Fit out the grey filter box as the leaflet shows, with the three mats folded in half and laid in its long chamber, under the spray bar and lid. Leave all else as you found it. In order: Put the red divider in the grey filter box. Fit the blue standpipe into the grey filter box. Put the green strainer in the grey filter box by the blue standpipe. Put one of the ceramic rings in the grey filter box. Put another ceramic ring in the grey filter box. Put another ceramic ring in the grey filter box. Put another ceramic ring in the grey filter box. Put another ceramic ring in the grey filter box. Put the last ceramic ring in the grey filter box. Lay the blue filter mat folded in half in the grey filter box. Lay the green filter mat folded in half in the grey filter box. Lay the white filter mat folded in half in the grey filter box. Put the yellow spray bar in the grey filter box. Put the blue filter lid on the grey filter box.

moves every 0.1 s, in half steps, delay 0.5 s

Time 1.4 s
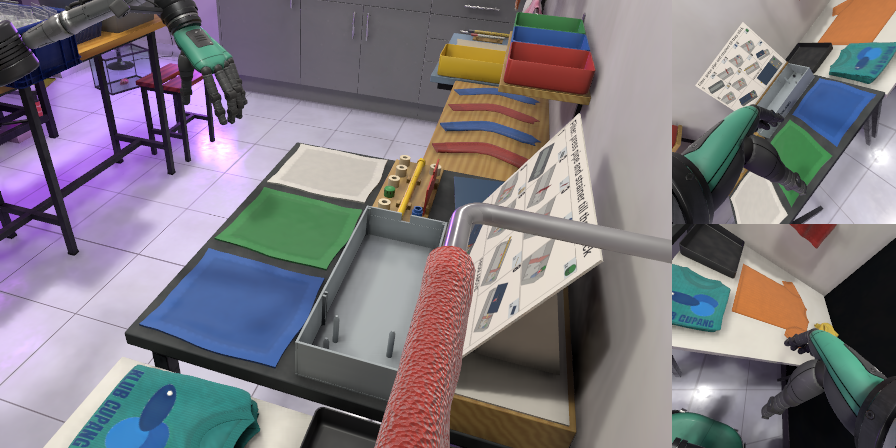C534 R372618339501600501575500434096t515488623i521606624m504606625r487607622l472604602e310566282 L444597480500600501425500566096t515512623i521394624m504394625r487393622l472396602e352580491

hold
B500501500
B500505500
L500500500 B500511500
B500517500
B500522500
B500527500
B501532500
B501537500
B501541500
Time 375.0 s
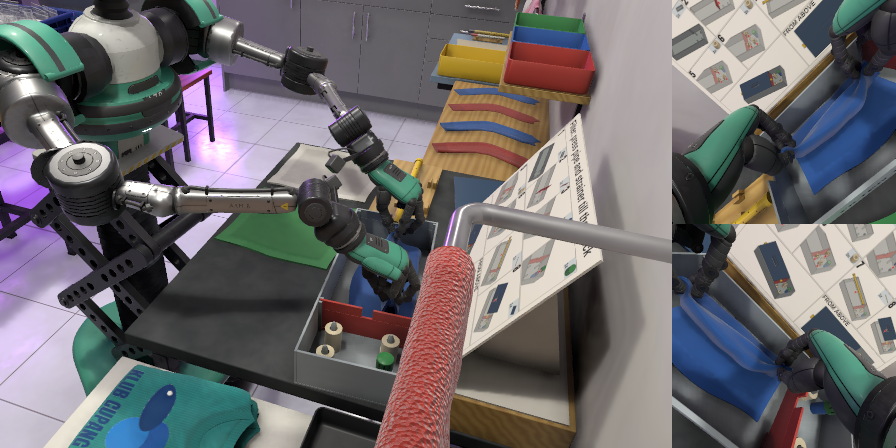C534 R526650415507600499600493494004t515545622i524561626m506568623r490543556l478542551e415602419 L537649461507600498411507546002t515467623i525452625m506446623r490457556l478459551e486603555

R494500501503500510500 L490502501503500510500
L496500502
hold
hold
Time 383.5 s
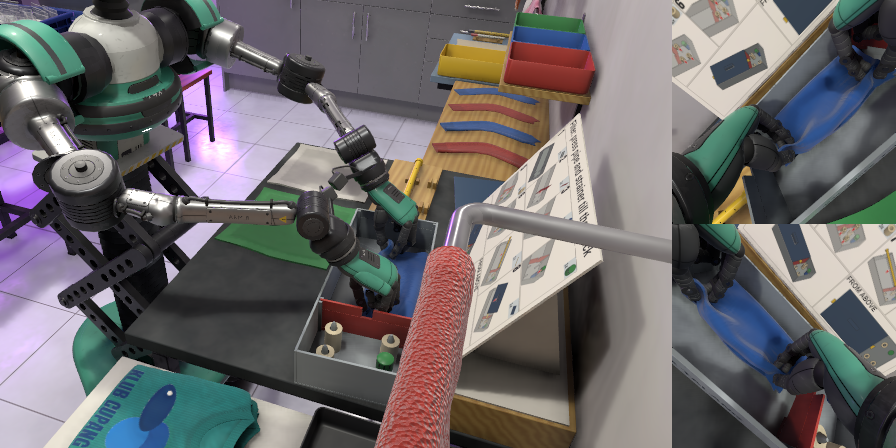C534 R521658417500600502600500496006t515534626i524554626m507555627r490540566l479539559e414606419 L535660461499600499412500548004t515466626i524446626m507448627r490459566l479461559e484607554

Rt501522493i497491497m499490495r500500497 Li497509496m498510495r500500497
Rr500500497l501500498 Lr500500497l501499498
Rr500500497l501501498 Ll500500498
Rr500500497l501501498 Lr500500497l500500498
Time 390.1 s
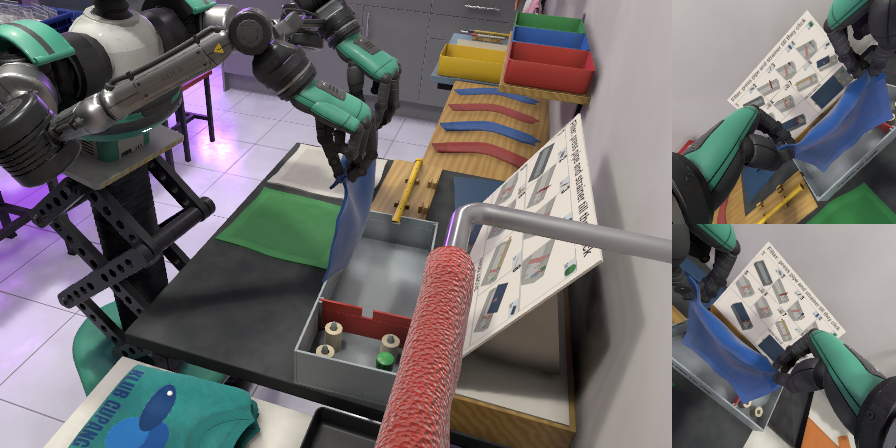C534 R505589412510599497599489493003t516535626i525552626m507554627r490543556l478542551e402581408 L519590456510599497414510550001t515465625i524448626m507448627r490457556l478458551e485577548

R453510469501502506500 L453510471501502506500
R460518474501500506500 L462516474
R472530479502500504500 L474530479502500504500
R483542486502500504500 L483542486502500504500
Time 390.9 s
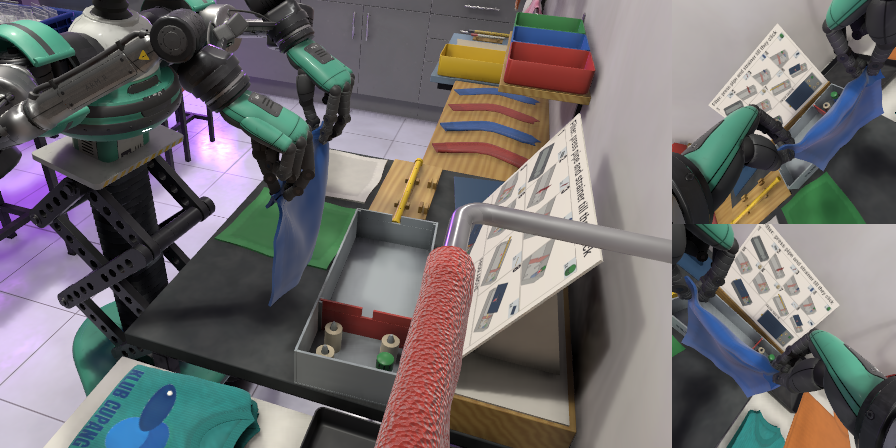C534 R484591400503600499599496490003t516535626i525552626m507554627r490543556l478542551e384583402 L498592443504600499415504552001t515465625i524448626m507448627r490457556l478458551e479576536

R498518498 L498518498
L498506500
R500500502
hold
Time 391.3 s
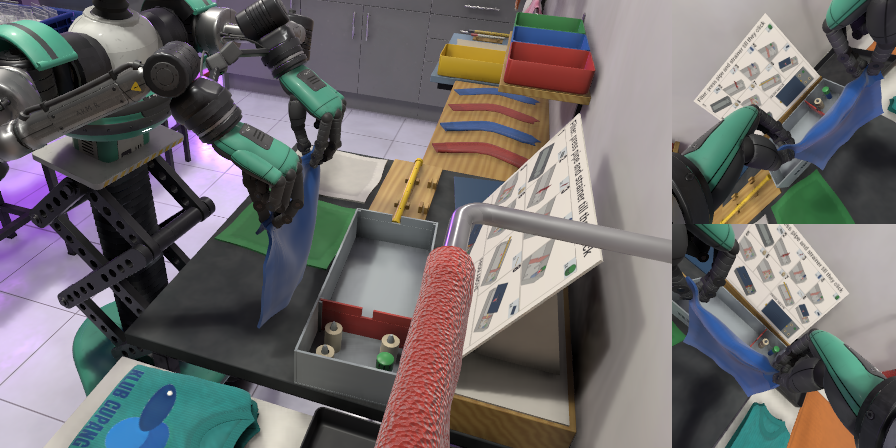C534 R482600398501600500600499490003t516535626i525552626m507553627r490543556l478542551e381586401 L496601441501600500415501552001t515465625i524448626m507448627r490457556l478458551e479580535

hold
hold
hold
hold
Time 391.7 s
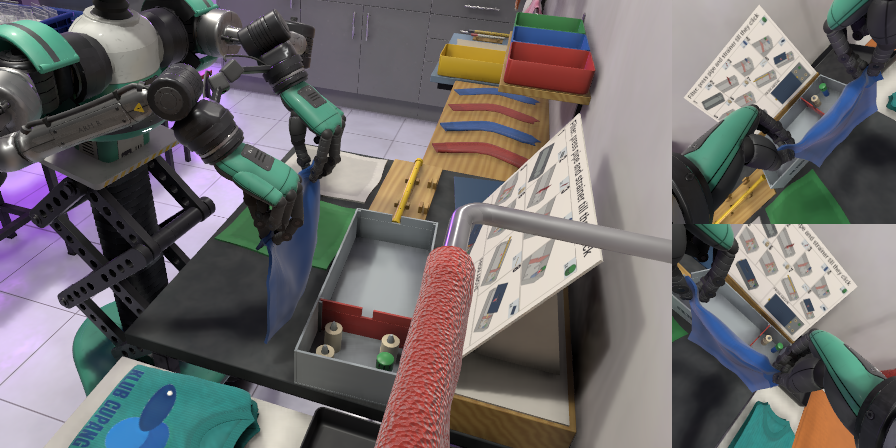C534 R482605397500600500600500490003t516535626i525552626m507553627r490543556l478542551e380588401 L496606441500600500415500552001t515465625i524448626m507448627r490457556l478458551e480583535

hold
hold
hold
hold
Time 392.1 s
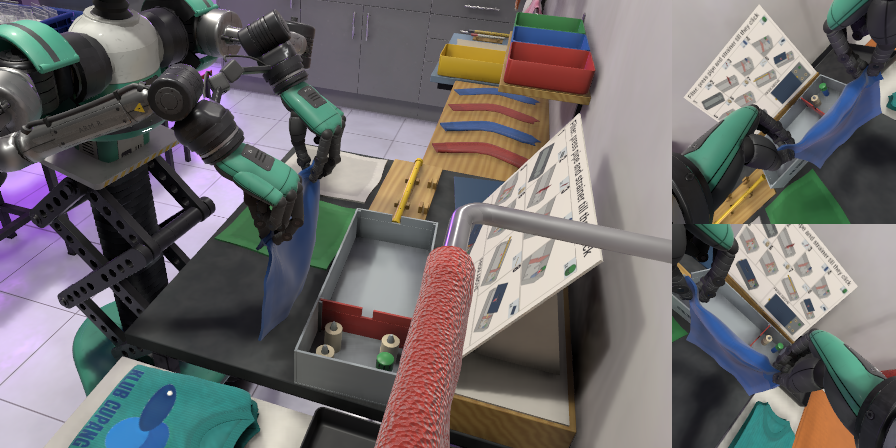C534 R482605397500600500600500490003t516535626i525552626m507553627r490543556l478542551e380588401 L496606441500600500415500552001t515465625i524448626m507448627r490457556l478458551e480583535

hold
hold
hold
R498508500 L500508500
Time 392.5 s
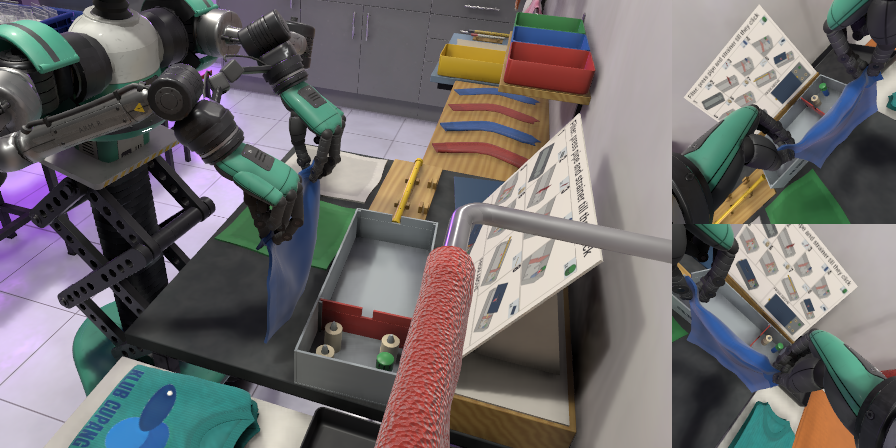C534 R482605397500600500600500490003t516535626i525552626m507553627r490543556l478542551e380588401 L496606441500600500415500552001t515465625i524448626m507448627r490457556l478458551e480583535

R498518502 L498518500
R492530503 L494530503
R487536505 L485536505e505514509
R477538506 L479538508e507514511
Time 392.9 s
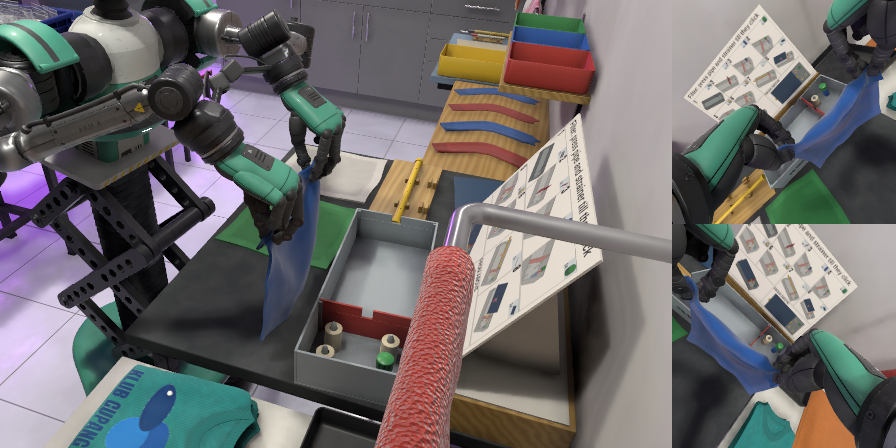C534 R482605397500600500600500490003t516535626i525552626m507553627r490543556l478542551e380588401 L496606441500600500415500552001t515465625i524448626m507448627r490457556l478458551e480583535

R471536509 L473536511
R467534511 L469534513
R467530513 L465530511
R465530513 L465530511
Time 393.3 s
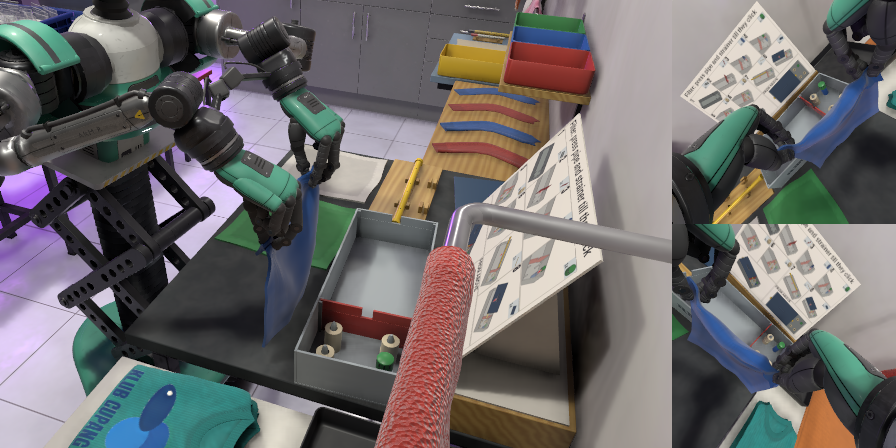C534 R481609398500600500600500490003t516535626i525552626m507553627r490543556l478542551e379589401 L496609441500600500415500552001t515465625i524448626m507448627r490457556l478458551e480585536

R465528511 L465528513
R465528511 L467530513
R467528513 L467530513
R467530513 L467530513
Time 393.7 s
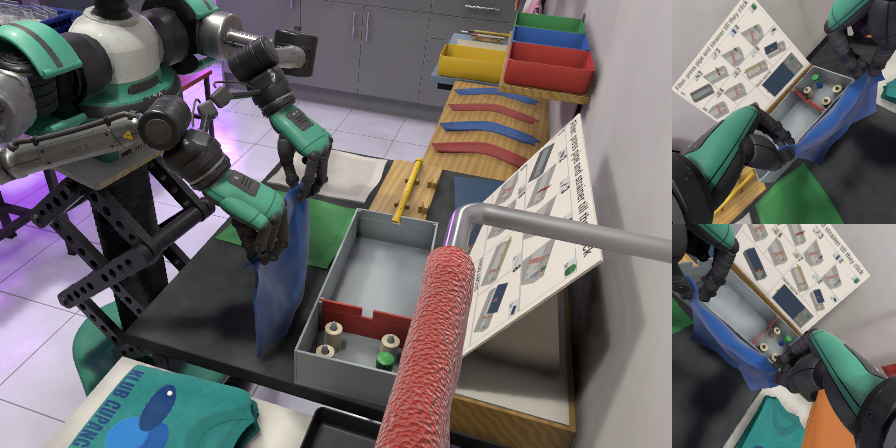C534 R476616399500600500600500490003t516535626i525552626m507553627r490543556l478542551e371591400 L491617443500600500415500552001t515465625i524448626m507448627r490457556l478458551e481588538

R465530511 L465530513502500502500
R465530511 L465530511
R465530511 L465528511
R465530511 L465530513e500510504
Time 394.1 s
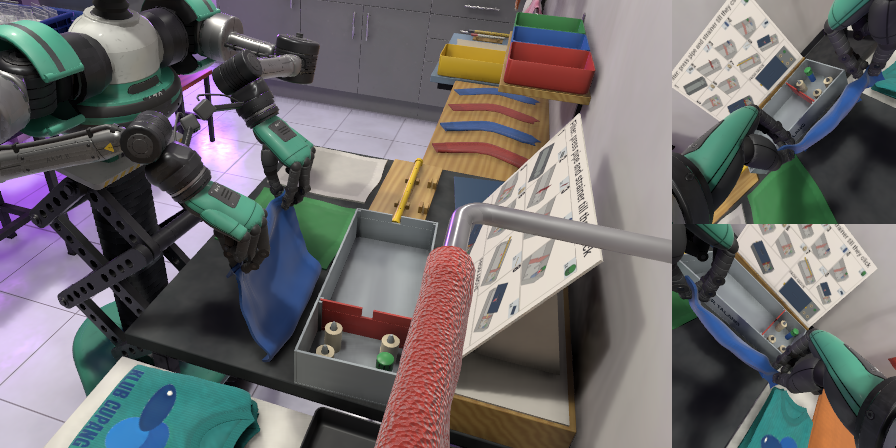C534 R469623402500600500600500490003t516535626i525552626m507553627r490543556l478542551e363591401 L483623445500600500415500552001t515465625i524448626m507448627r490457556l478458551e482592540

R465530513502500500500 L467530513
R465528513 L467530513
R465530513 L467530511
R465530511 L465530511
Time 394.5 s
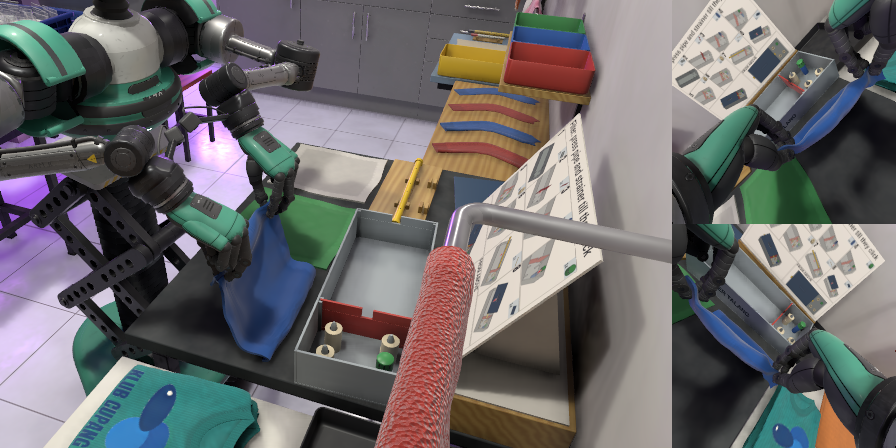C534 R462629404500600500600500490003t516535626i525552626m507553627r490543556l478542551e355590402 L476630447500600500415500552001t515465625i524448626m507448627r490457556l478458551e482596540

R467530511 L465528511
R467528511 L465530513
R465528513 L467530513
R465530513 L467530513
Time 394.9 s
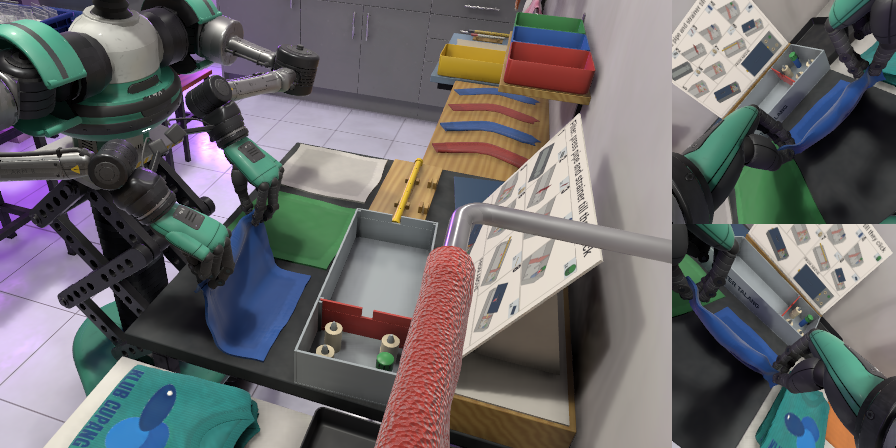C534 R454636407500600500600500490003t516535626i525552626m507553627r490543556l478542551e345588404 L469637450500600500415500552001t515465625i524448626m507448627r490457556l478458551e481600541

R465530511 L467530513
R465530511 L465528511
R465528513e472494515 L465528511e495510493
R465528513 L463526512
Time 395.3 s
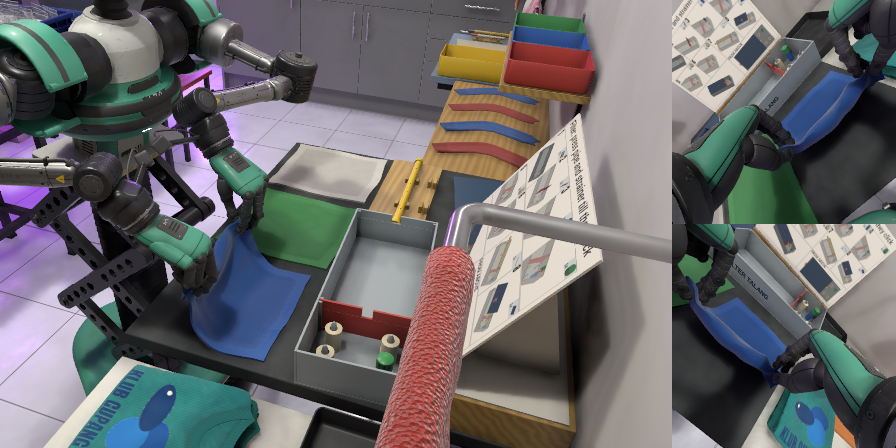C534 R448641409500600500600500490003t516535626i525552626m507553627r490543556l478542551e341586406 L462642452500600500415500552001t515465625i524448626m507448627r490457556l478458551e481603541

R465524513 L465524513
R469518511 L469518511
R477510508 L477512508
R487506505 L487506505
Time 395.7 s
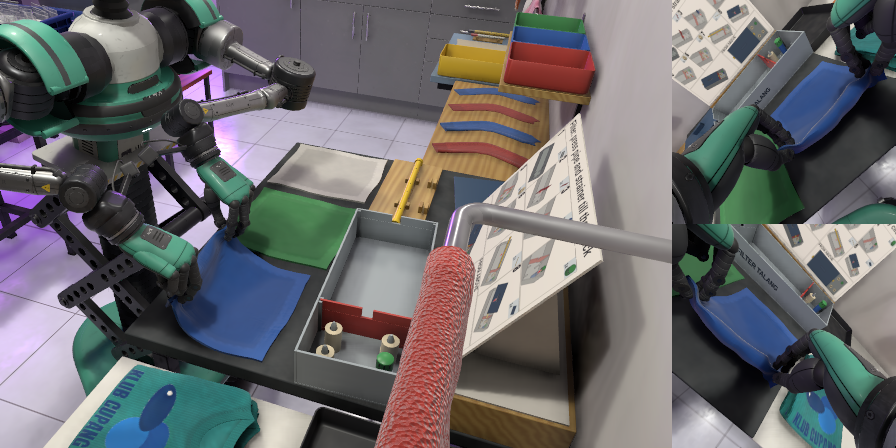C534 R441648411500600500600500490003t516535626i525552626m507553627r490543556l478542551e335583409 L456648454500600500415500552001t515465625i524448626m507448627r490457556l478458551e479606540

hold
hold
R500498500
hold
